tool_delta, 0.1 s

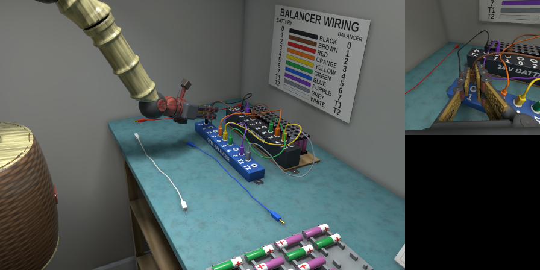R 28 481 1124, 63 37 68, 74 -1 -68, 10. Base. Camera 576, 0 45 89, 100 0 0

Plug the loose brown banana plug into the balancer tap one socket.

R497499497500504500490 B500500500
